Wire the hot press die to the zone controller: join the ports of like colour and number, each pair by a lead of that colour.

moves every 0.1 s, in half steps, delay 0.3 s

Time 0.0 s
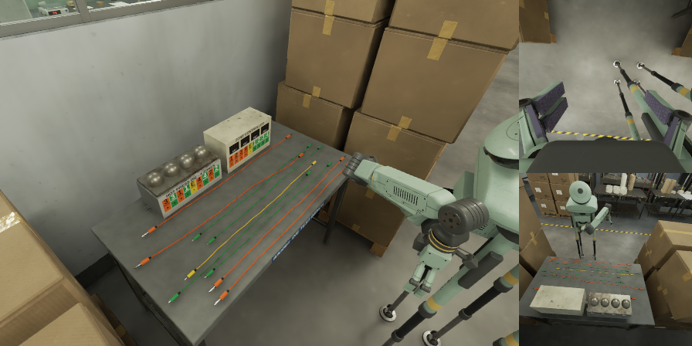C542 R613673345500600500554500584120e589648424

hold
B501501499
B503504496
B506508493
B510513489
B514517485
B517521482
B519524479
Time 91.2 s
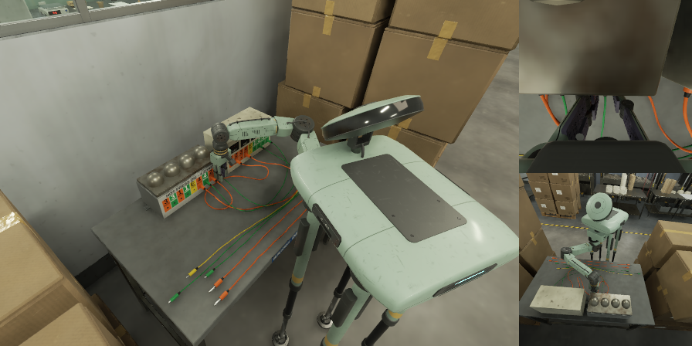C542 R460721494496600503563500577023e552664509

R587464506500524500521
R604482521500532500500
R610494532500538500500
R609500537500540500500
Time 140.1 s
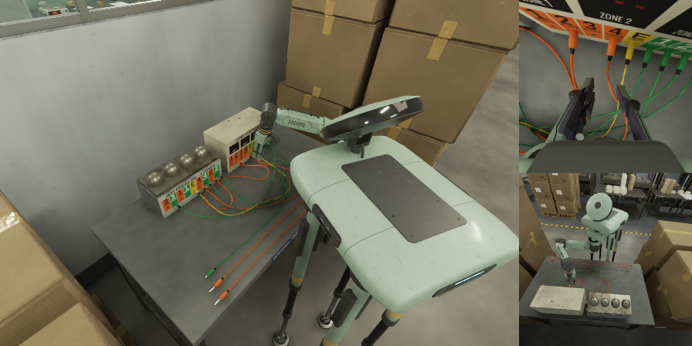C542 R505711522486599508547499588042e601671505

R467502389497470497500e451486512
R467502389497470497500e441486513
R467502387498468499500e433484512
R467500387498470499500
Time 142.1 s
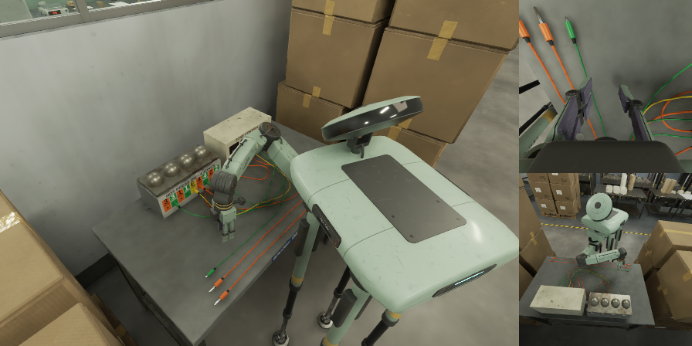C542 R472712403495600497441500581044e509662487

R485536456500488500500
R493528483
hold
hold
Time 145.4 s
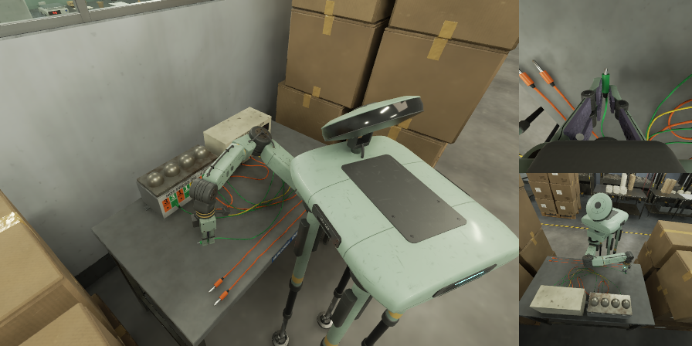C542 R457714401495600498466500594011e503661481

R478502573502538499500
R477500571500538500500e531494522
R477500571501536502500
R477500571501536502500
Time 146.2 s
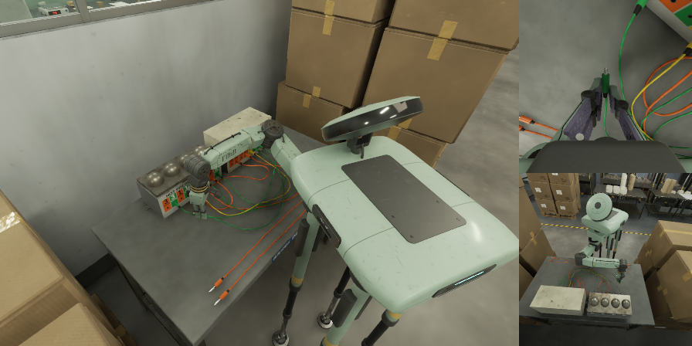C542 R447714431494600501519500598011e516660492

R470516567501536502500e506506507
R466524562500534500500e497512503
R467528549500528500500e489512499
R472528531502518501500
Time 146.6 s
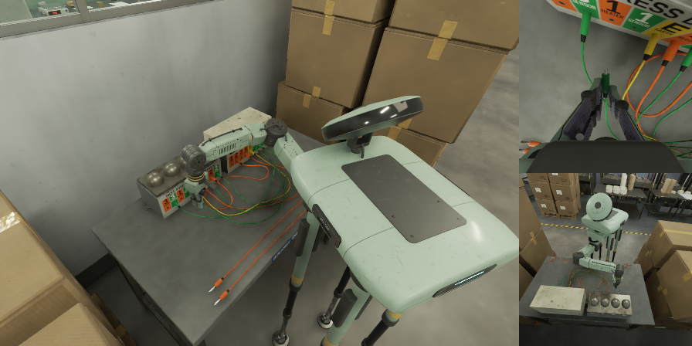C542 R442715446495600502545500589011e520660495

R485516513502508501500
R495506504
hold
hold
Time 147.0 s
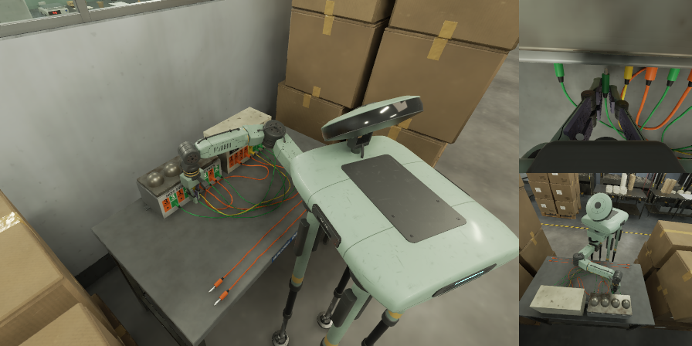C542 R435720457496600503562500578011e518662495

R496498501
R493498504
R488498510
R484500515
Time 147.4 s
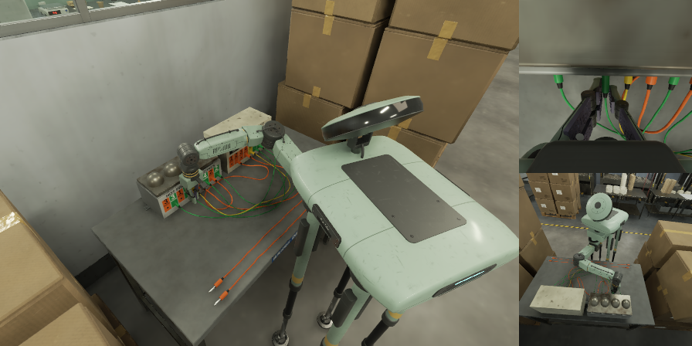C542 R434721457496600504563500578011e518663495

R484500515
R485500513
R487500512
R490500509
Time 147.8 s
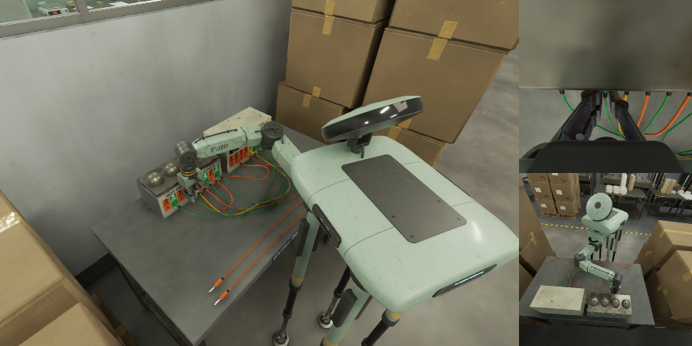C542 R432721459497600503563500578011e516663494

R490500509
hold
hold
R497500503
R502500499
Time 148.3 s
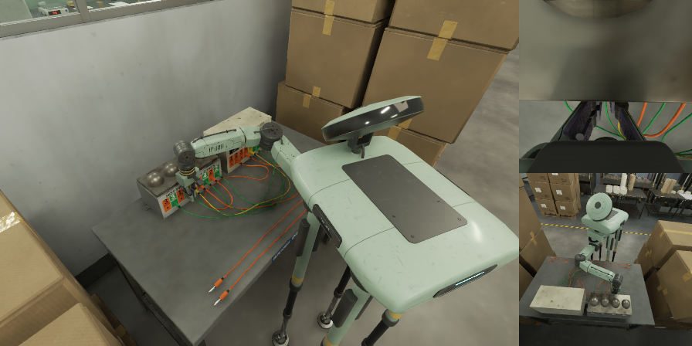C542 R431721460497600503563499578011e515664493

R503500497
hold
hold
R500500500
hold
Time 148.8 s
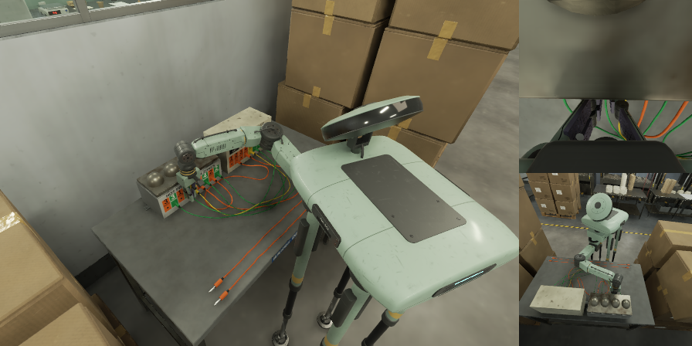C542 R431721460496600504563500578011e516664494

hold
hold
R502500499500500500512
hold
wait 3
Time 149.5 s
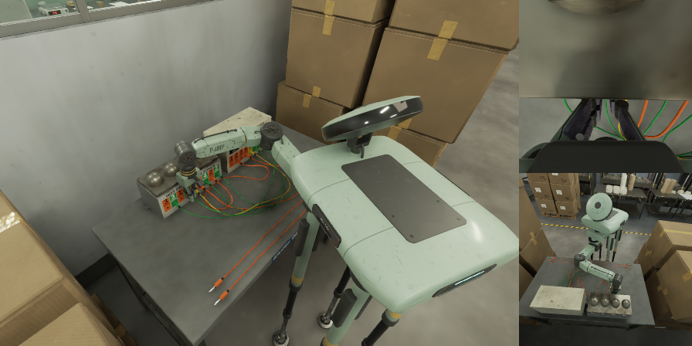C542 R431721460496600504563500578012e516664494

hold
R499492498
R505472494500498500500
R512456484500490500500
R527456465500478500500
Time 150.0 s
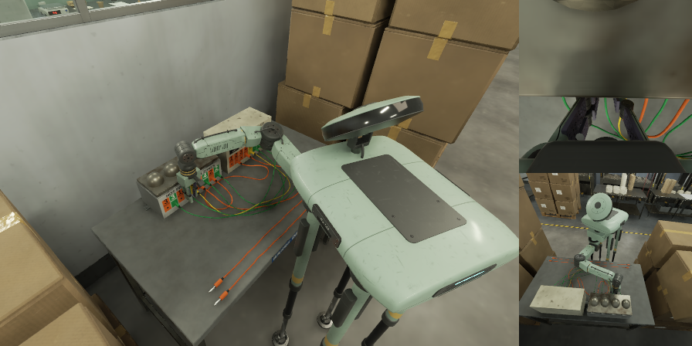C542 R431721460496600504563500578023e516664494

R537466443500466500521e510480499
R541480426499460498500e505484496
R538494418499460498500e496492493
R539500412499460498500e489500491
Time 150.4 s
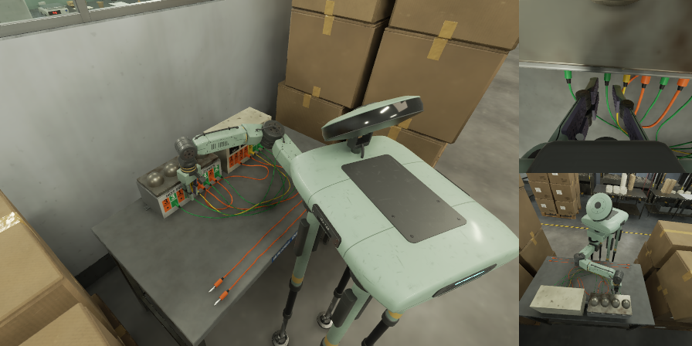C542 R434714456495600503557500582023e517661494

R540502409499460498500e484500488
R538500410498462501500e479500485
R538502410498460501500e476500482
R538502410499460498500e470502477
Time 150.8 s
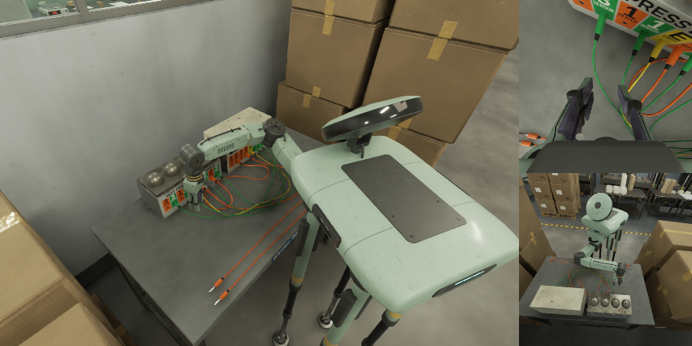C542 R443711439495600502530500595044e517659492

R539502412499462498500e467502474
R540502409499460498500e464502471
R538500410498460499500e463500465
R537502408498460499500
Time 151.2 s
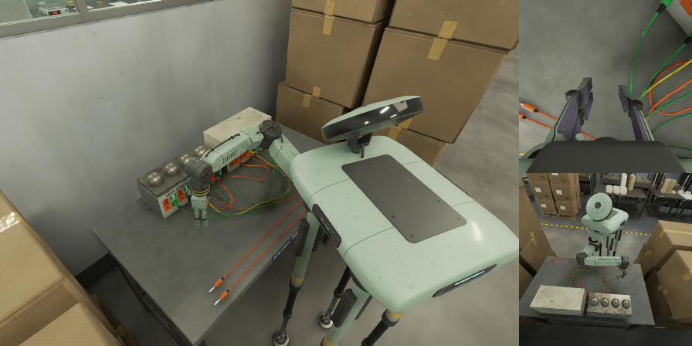C542 R451711420495600501502500600044e512659488

R539502412500460500500
R539502412500460500500
R539502412500460500500e459500447
R539502412499462498500e460500443
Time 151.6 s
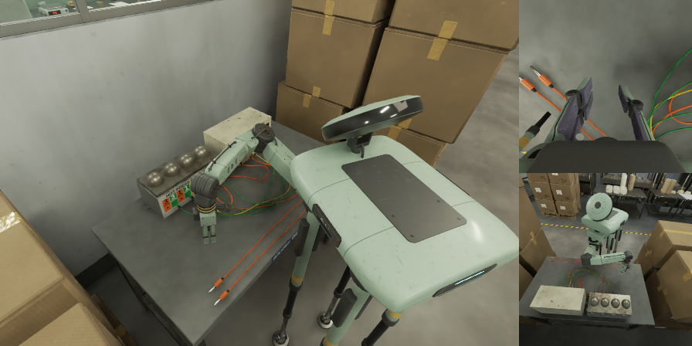C542 R459712400495600499472500596044e504659481

R536506416498462499500e462502442
R532516424498460499500e464512448
R523528443500464500500e472516460
R513534467500472500500
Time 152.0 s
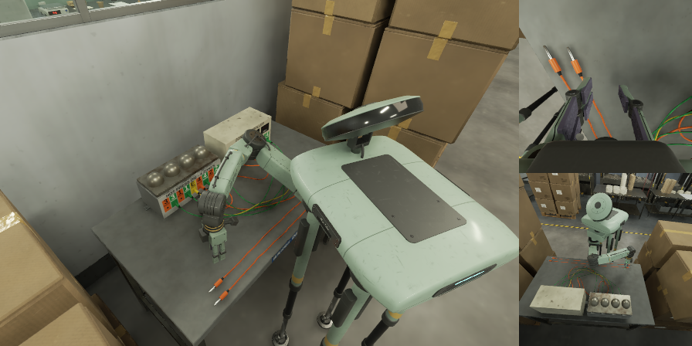C542 R468712382496600498446499584044e495659469

R503528489498482501500
R501516498
R500506500500498500500
hold
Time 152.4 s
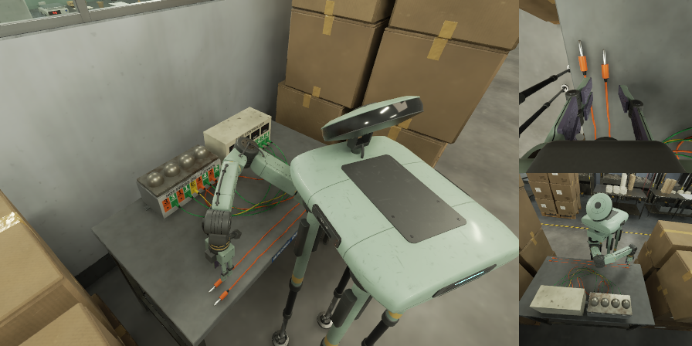C542 R473717369497600497426500568044e489662460

hold
hold
hold
R501500502
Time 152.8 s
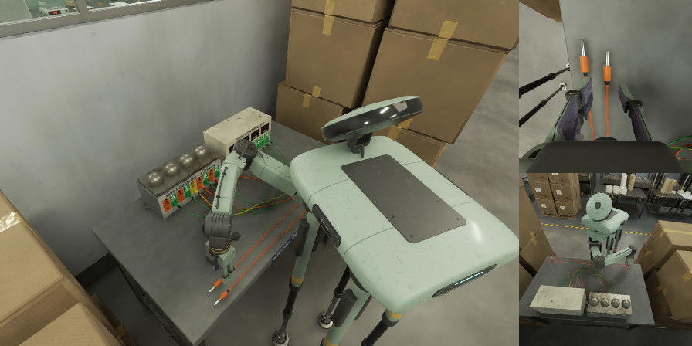C542 R473719369497600497424500565044e489663460

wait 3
R498510501500500500482
R496524499
R494544500498498501500
R493554498
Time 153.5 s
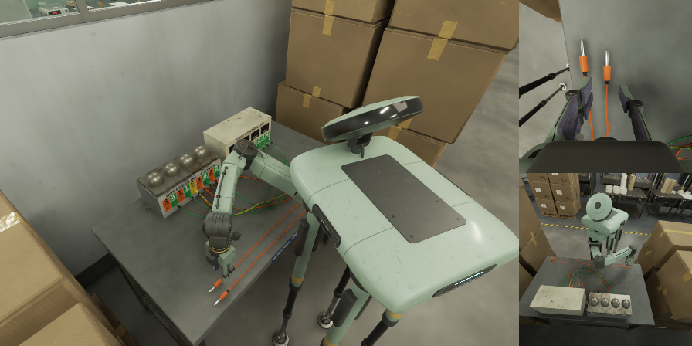C542 R473719369497600497424500565044e489663461

R496548499e494520502
R499532498500500500474e497506497
R500518500
R500508500
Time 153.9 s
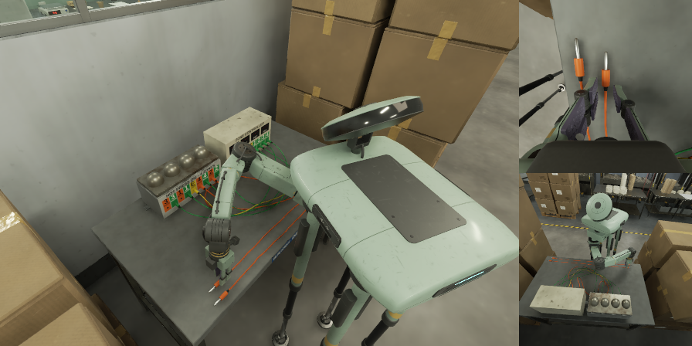C542 R472728369497600496423500564026e487668461

hold
hold
hold
R499484502500502500500
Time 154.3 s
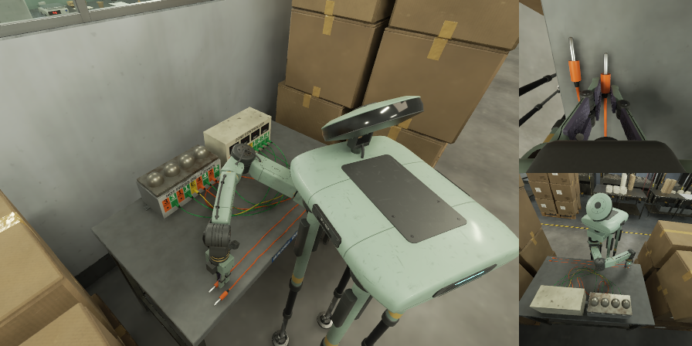C542 R472732369497600496423501564014e487669461

R499462502500504500500
R494438508500514500500
R488428516500526500500
R472444533500534500500e522464519
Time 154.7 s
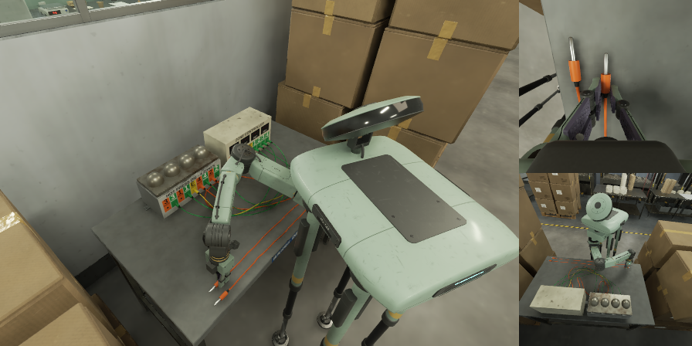C542 R472731369497600496424501565013e487669461

R458468550500538500500
R449486561500538500500
R448494563500536500500
R446496564502538499500e522496531
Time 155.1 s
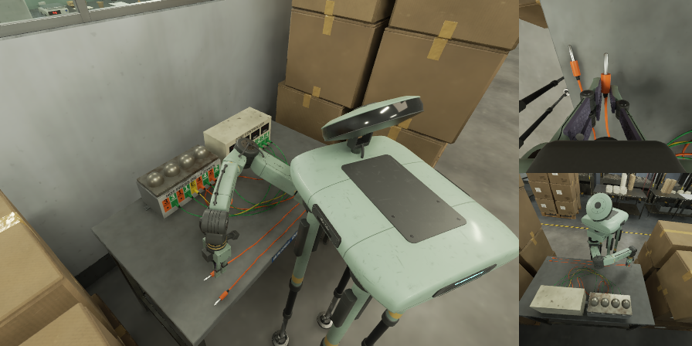C542 R469718373496600496435500576013e490662463

R446496566502538501500e522490527
R446494566502538501500e522490525
R446494566501538502500e519494522
R450496565500536500500e516498520
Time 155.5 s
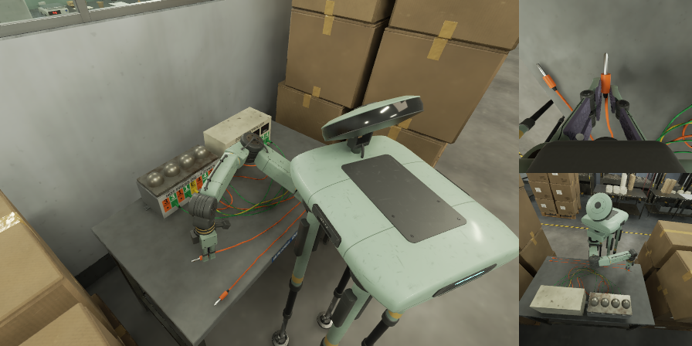C542 R458716386496600497459501591013e495661471

R451496567500538500500e516498518
R457498567500538500500e516496518
R462498570501538502500
R469498572502536501500
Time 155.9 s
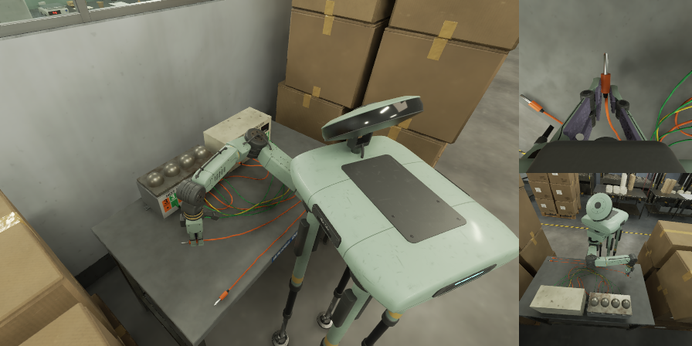C542 R447715400495600499485500599013e499660476

R477498569502536499500
R484498573500538500500e526494524
R491500576500538500500e528508531
R500502579501536502500e528524538
